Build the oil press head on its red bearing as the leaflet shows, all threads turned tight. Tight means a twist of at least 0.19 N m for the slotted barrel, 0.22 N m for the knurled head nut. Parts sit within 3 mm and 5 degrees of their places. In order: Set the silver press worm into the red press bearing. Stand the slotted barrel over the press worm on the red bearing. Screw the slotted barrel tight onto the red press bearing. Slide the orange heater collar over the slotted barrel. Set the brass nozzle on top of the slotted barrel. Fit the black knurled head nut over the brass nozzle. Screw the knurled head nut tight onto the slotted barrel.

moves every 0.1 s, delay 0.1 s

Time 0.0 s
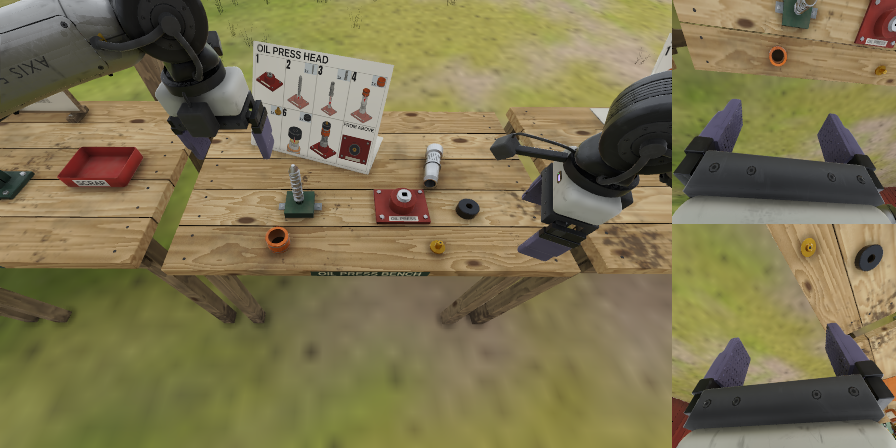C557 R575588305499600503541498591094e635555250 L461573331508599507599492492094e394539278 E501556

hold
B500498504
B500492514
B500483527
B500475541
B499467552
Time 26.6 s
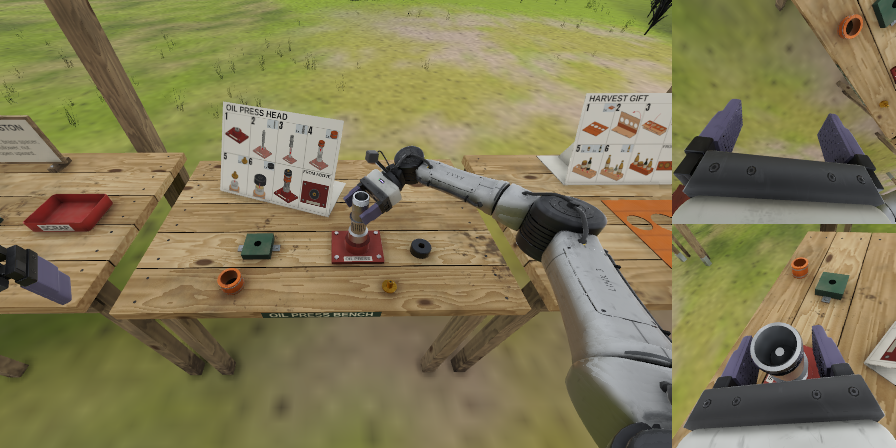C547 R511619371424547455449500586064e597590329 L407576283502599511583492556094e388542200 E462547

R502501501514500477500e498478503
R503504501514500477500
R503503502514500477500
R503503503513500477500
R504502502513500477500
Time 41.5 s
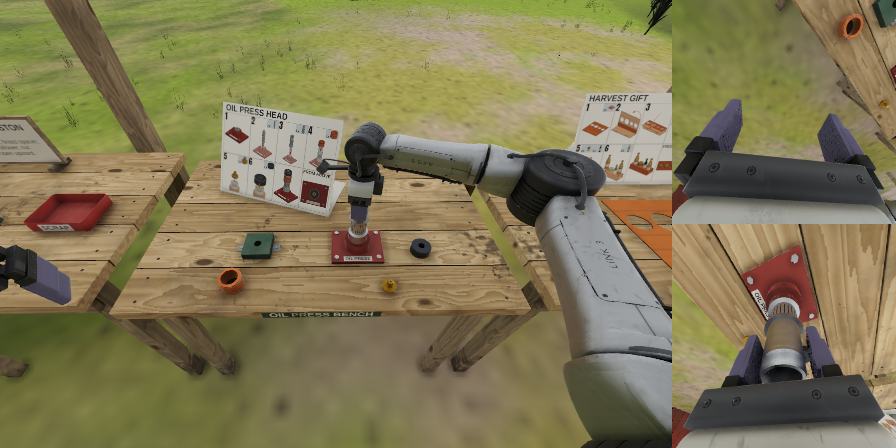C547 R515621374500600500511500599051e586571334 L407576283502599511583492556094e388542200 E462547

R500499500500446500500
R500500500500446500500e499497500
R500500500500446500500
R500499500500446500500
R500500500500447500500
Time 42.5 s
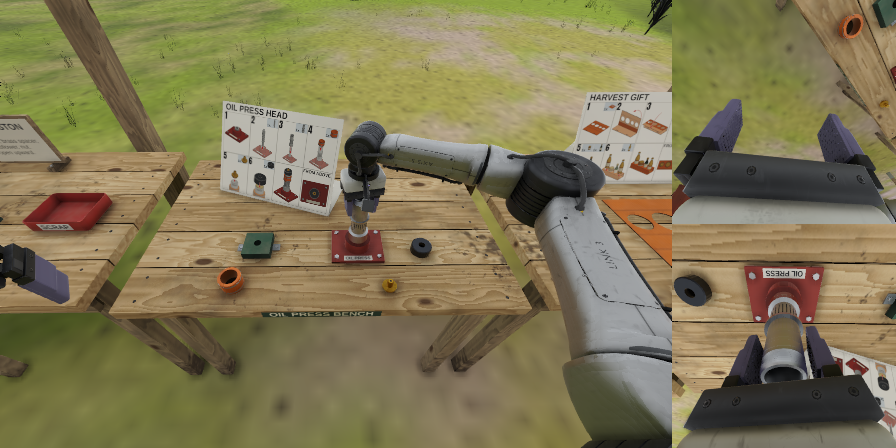C547 R515621374500600500405500470051e586572334 L407575283502599511583492556094e388542200 E462547

R500500500500450500500
R500500500500468500500
R500500500500488500500
hold
R500500500500500500460
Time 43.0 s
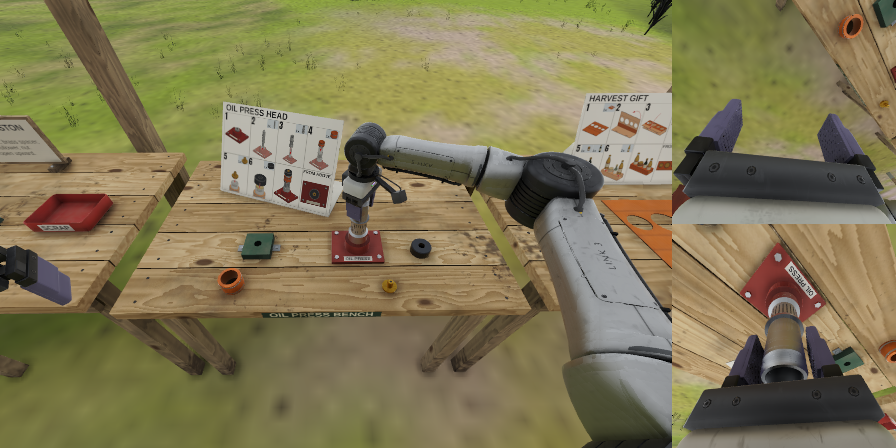C547 R515621374500600500445500417051e586573334 L407576283502599511583492556094e388542200 E462547

R500500500500500500460
R500500500500500500460
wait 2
R500500500500500500460
R500500501500501500490
R500500501500501500490
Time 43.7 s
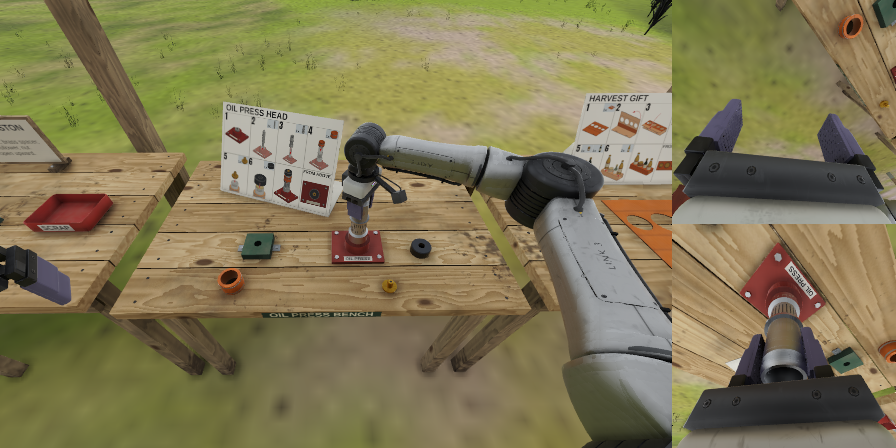C547 R515621373500600500445500416041e586573334 L407576283502599511583492556094e388542200 E462547

R500500501500504500490
R500500501500522500500
R500500501500542500500
R500500501500552500500e499496500
R500500500500554500500
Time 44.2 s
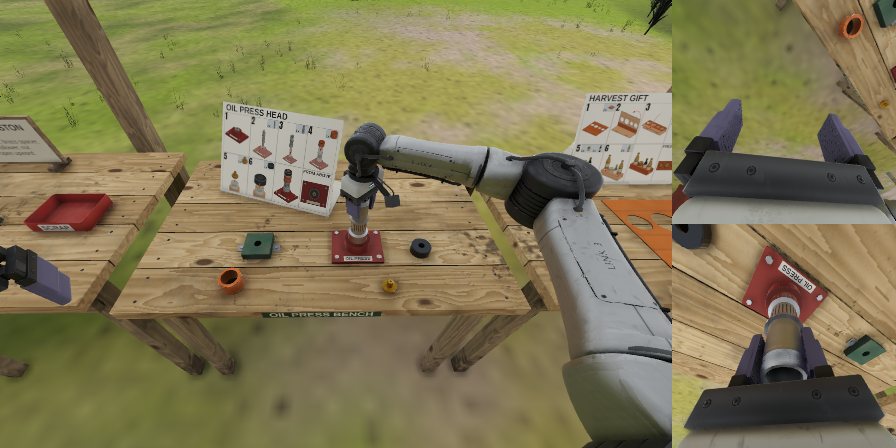C547 R515621374500600500422500437041e586573334 L407576283502599511583492556094e388542200 E462547

R500500500500554500500
R500500500500554500500
R500500500500553500500
R500500500500553500500
R500500500500554500500e500498500
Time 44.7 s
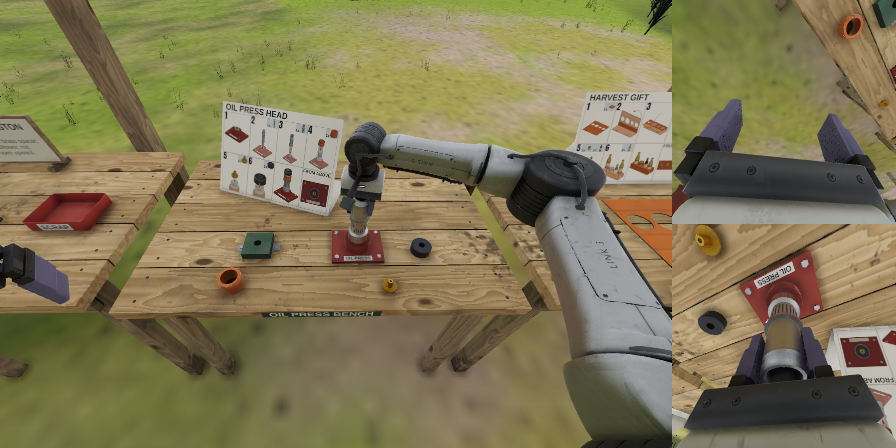C547 R515620374500600500405500531041e586571334 L407575283502599511583492556094e388542200 E462547

R500500500500554500500
R500500501500554500500
R500500501500554500500
R500500501500554500500e499496500
R500500501500554500500
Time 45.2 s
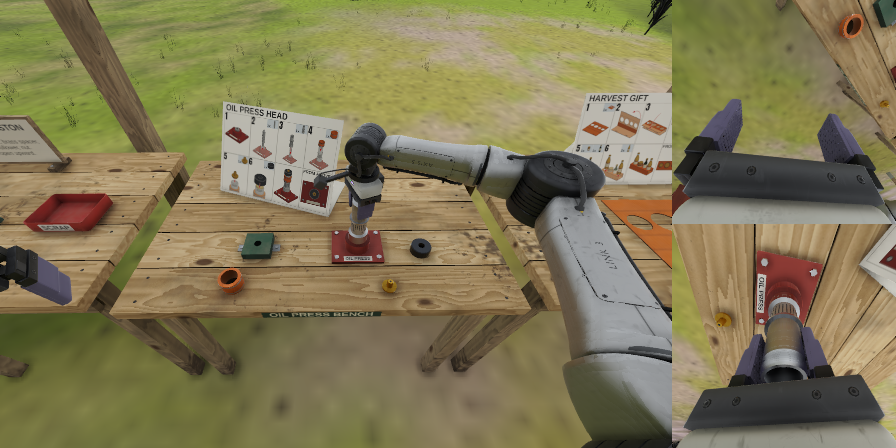C548 R515621374500600500474500596041e586572334 L407576283502599511583492556094e388542200 E462547

R500500501500554500500
R500500501500554500500
R500500501500554500500
R500500501500554500500
R500500501500554500500
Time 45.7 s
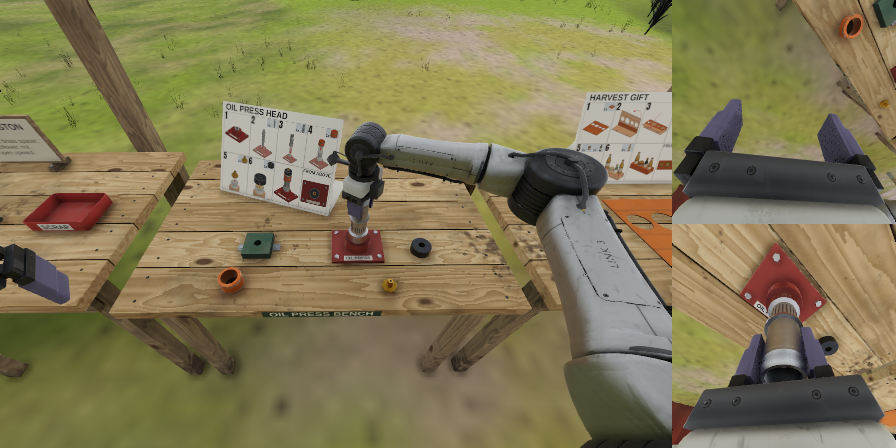C547 R515621373500600500566500575041e586571334 L407575283502599511583492556094e388542200 E462547

R500500501500554500500e500498500
R500500501500554500500
R500500501500553500500
R500500501500553500500
R500500501500554500500e499497500
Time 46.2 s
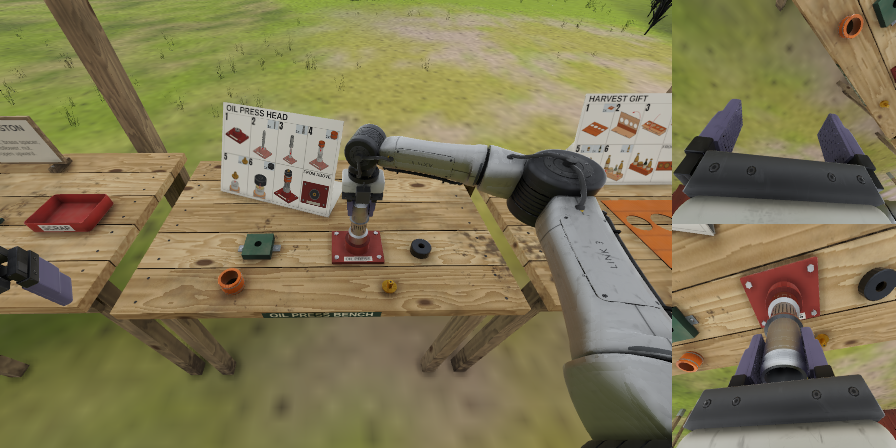C547 R515622373500600500599500486041e586571334 L407576283502599511583492556094e388542200 E462547

R500500501500554500500
R500500501500554500500
R500500501500554500500
R500500501500554500500
R500500501500554500500e499496500
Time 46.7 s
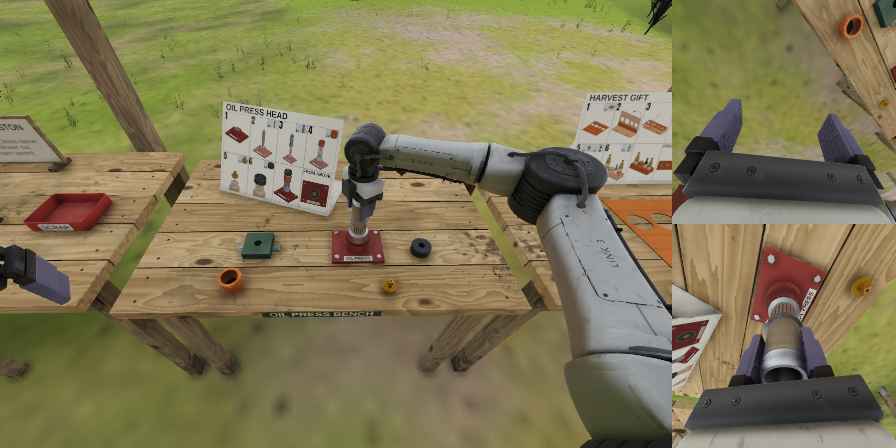C547 R515621373500600500543500410041e586570334 L407575283502599511583492556094e388542200 E462547

R501500501500550500500
R501500501500532500500
R500500501500512500500
hold
hold
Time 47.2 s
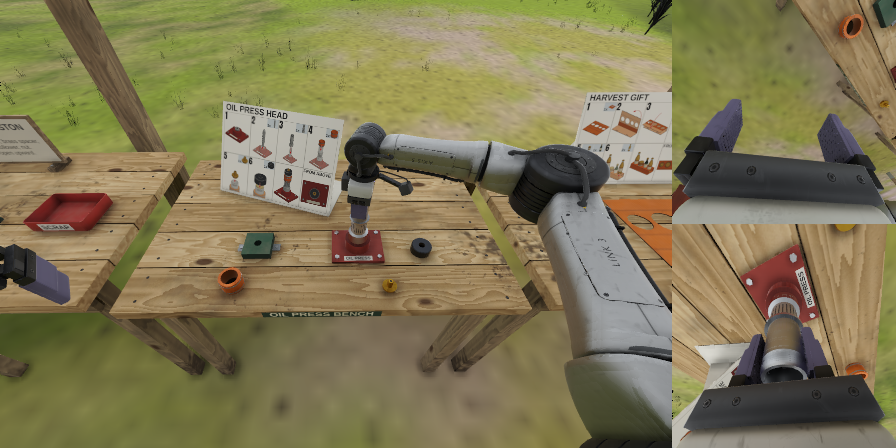C547 R515621374500600500476500403041e586569334 L407575283502599511583492556094e388542200 E462547

R501500501500500500510
hold
hold
R500500500
R500500499500496500500
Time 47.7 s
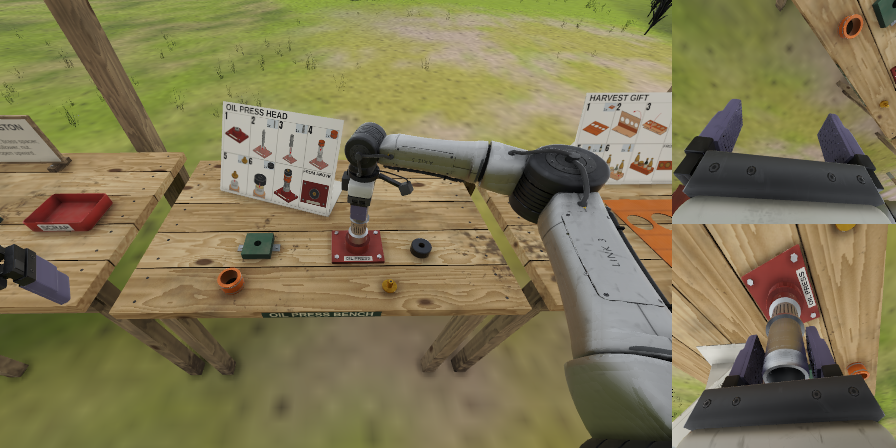C547 R515621374500600500476500403051e586569333 L407575283502599511583492556094e388542200 E462547

R499500499500478500500
R500500500500459500500
R500500501500450500500
R500500500500449500500
R500500500500448500500
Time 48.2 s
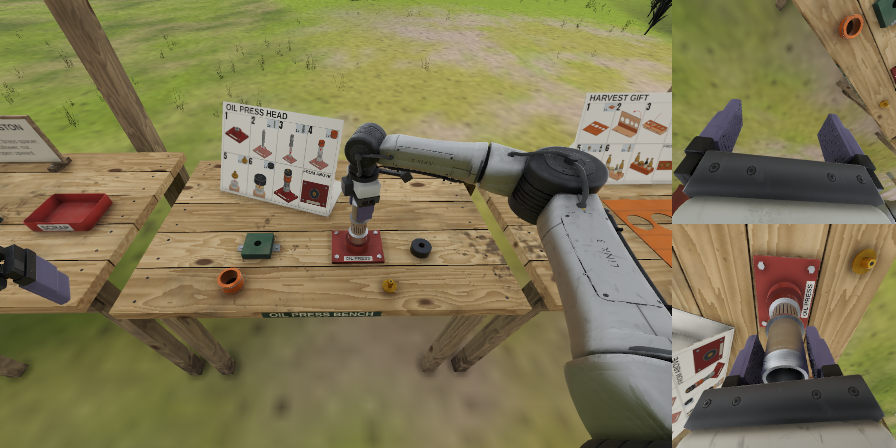C547 R515621374500600500534500406051e586570333 L407575283502599511583492556094e388542200 E462547

R500500500500448500500e500499500
R500500500500448500500
R500500500500448500500
R500501500500448500500
R500500500500448500500
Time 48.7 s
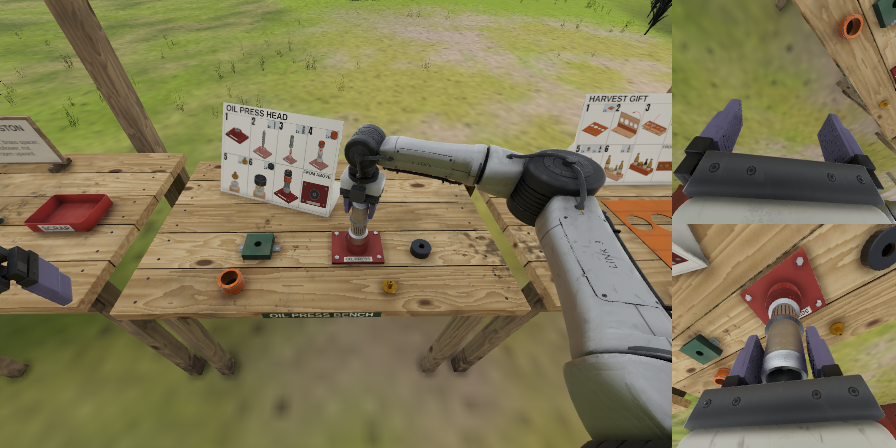C547 R515622374500600500596500473051e586571334 L407576283502599511583492556094e388542200 E462547

R500500500500448500500e499497500
R500499500500448500500
R500499500500448500500
R500500500500448500500
R500501500500448500500
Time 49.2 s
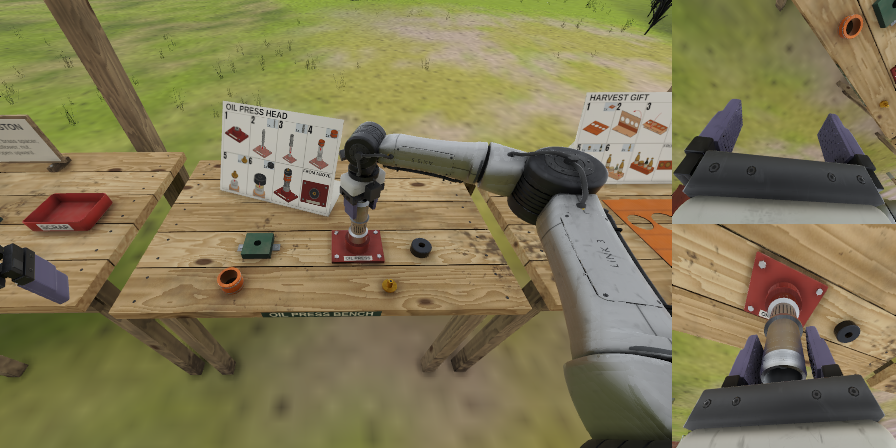C547 R515621374500600500577500564051e586570334 L407575283502599511583492556094e388542200 E462547

R500500500500448500500
R500500500500448500500
R500500500500448500500e500498500
R500500500500448500500
R500499500500451500500
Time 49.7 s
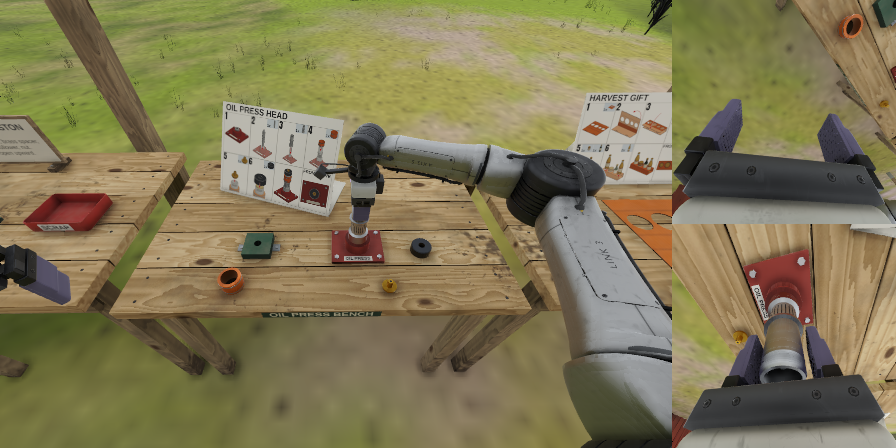C547 R515621374500600500493500600051e586572334 L407576283502599511583492556094e388542200 E462547

R500501500500469500500
R500500500
hold
R500500500500500500460
R500500500500500500460
R500500500500500500460
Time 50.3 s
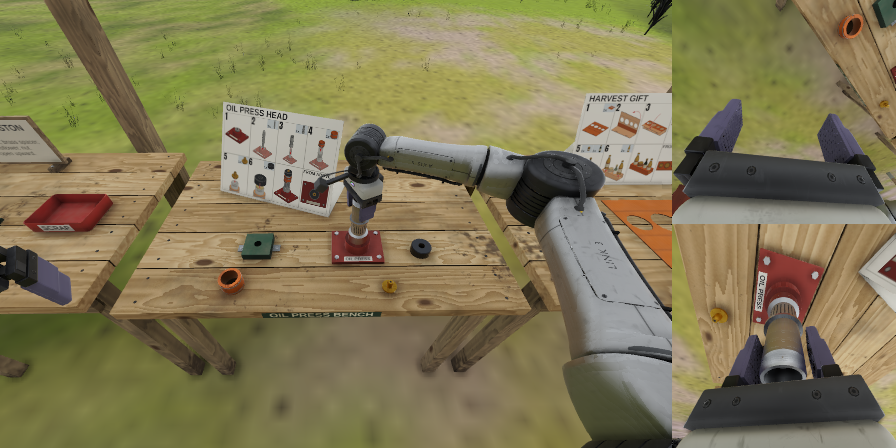C547 R515622374500600500457500590051e586572334 L407576283502599511583492556094e388542200 E462547

hold
hold
R500500500500500500460
R500500501500500500490
R500500501500500500490
R500500501500504500490
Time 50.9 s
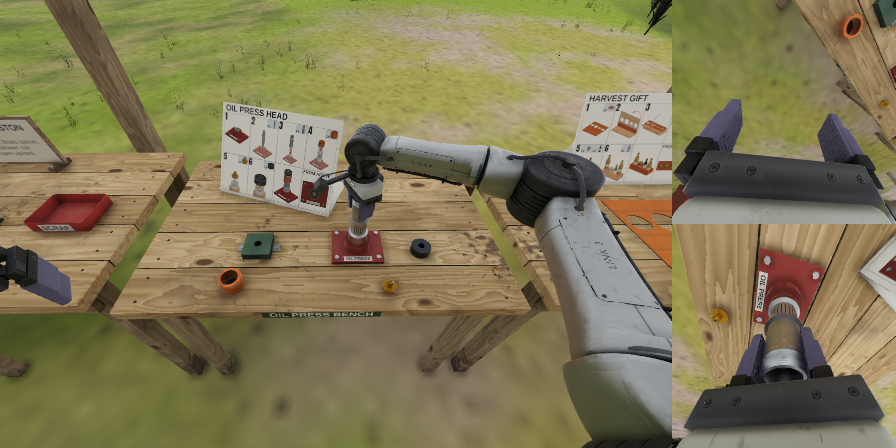C547 R515622374500600500457500590040e586572334 L407576283502599511583492556094e388542200 E462547

R500500501500523500500
R500500501500543500500
R500500501500552500500e499496500
R500500501500554500500
R500500501500555500500
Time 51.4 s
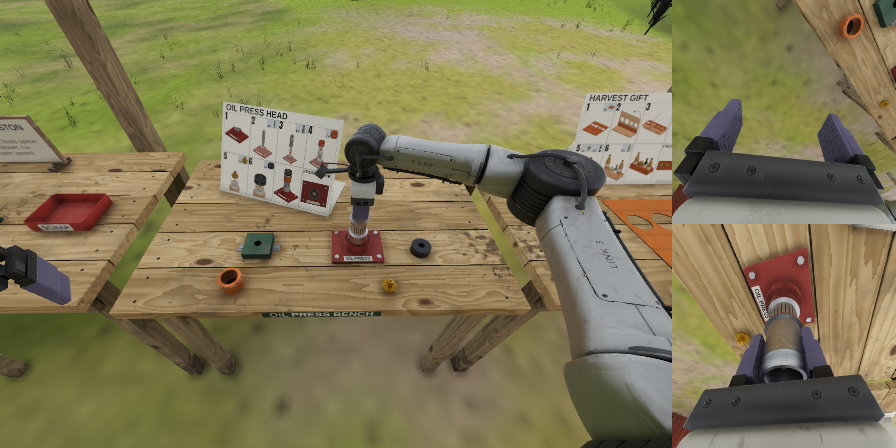C547 R515621373500600500516500599040e586571334 L407575283502599511583492556094e388542200 E462547

R500500501500555500500
R500500501500555500500
R500500501500555500500
R500500501500555500500
R500500501500555500500e500498500
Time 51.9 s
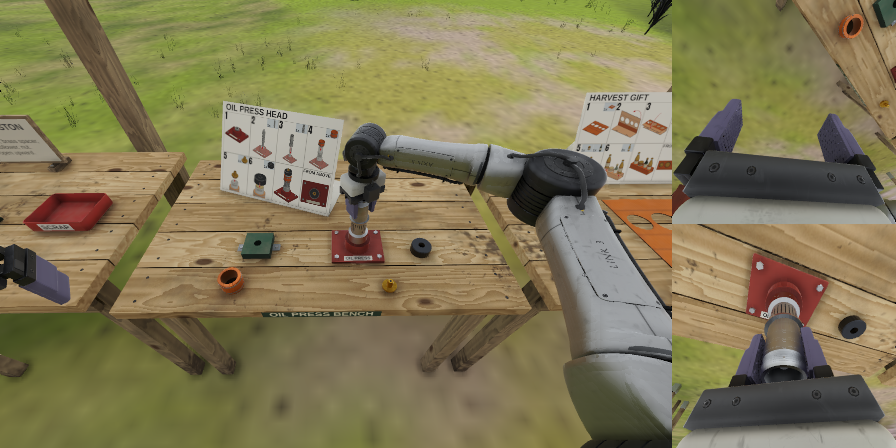C547 R515621373500600500592500540040e586571334 L407575283502599511583492556094e388542200 E462547

R500500501500555500500
R500500501500555500500
R500500501500555500500
R500500501500555500500e499496500
R500500501500555500500
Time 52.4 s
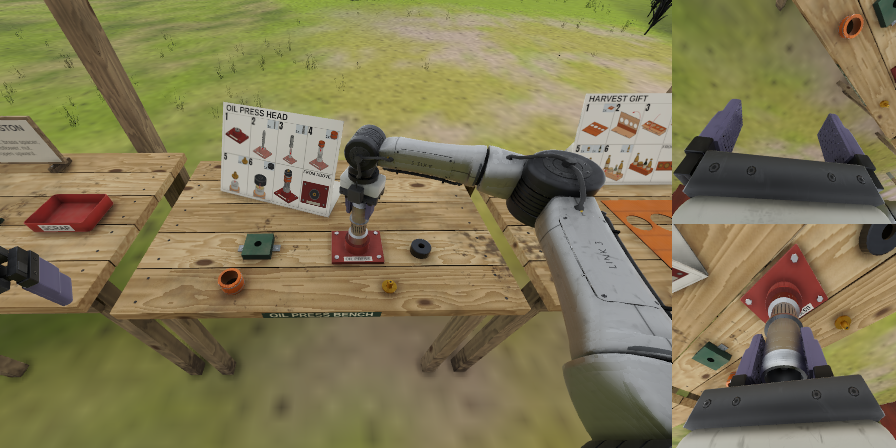C547 R515622373500600500583500444040e586572334 L407576283502599511583492556094e388542200 E462547

R500500501500553500500
R500500501500542500500
R500500501500529500500
R500500501500520500500
R500500501500515500500
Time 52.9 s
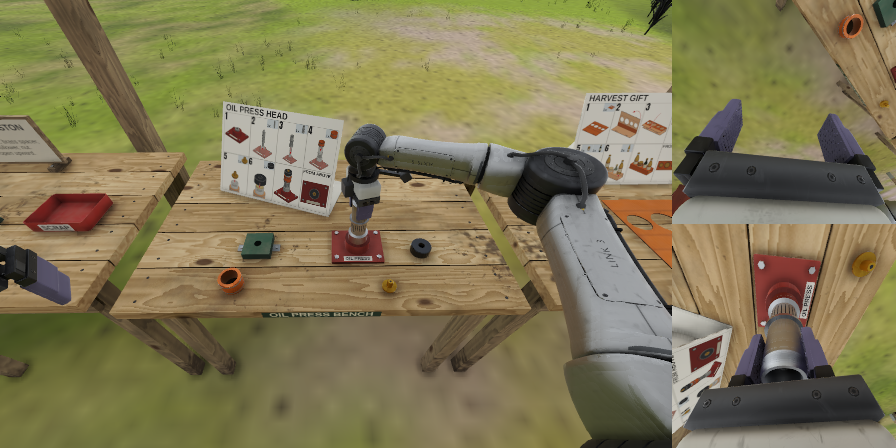C547 R515622374500600500524500403041e586570334 L407576283502599511583492556094e388542200 E462547

R499500501500510500500
R499500501500507500500
hold
hold
R499499501500505500500
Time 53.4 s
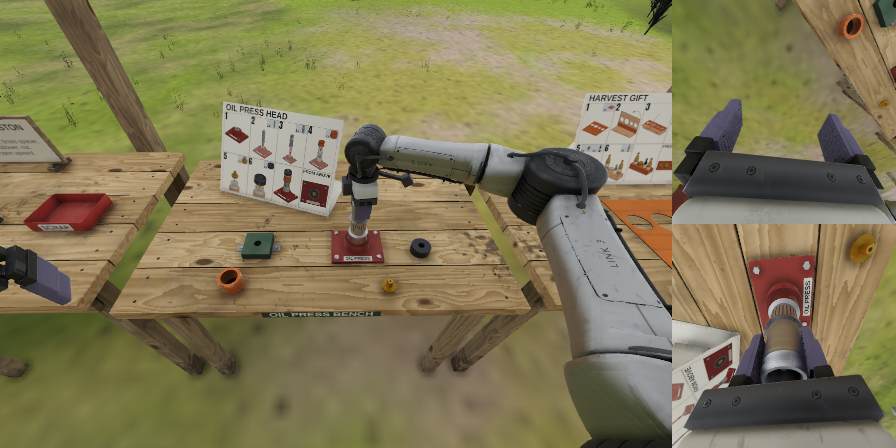C547 R515622374500600500511500401041e586570334 L407576283502599511583492556094e388542200 E462547

R499499501500509500500
R499499501500509500500
R499500501500506500500
R499500501500503500500
hold
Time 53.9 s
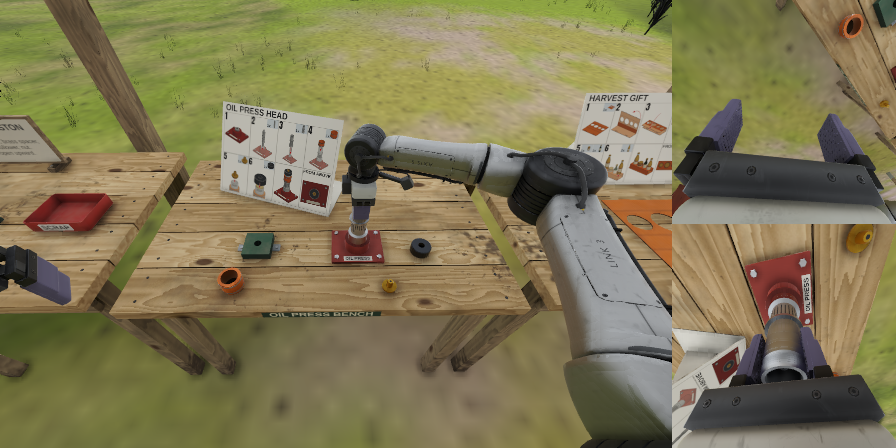C547 R515622374500600500500500400040e586570334 L407576283502599511583492556094e388542200 E462547

hold
R500500501500502500520
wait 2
R500500501500501500500
hold
R500500499
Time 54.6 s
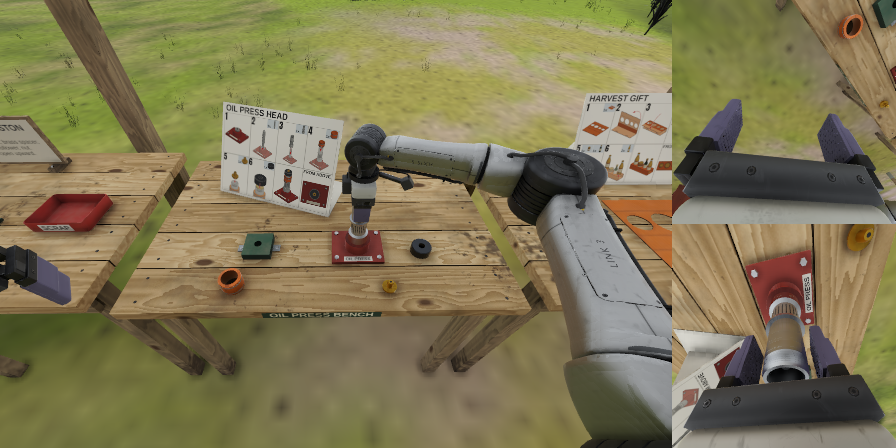C547 R515622374500600500499500400060e586570333 L407576283502599511583492556094e388542200 E462547

hold
hold
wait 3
R500501499
hold
hold
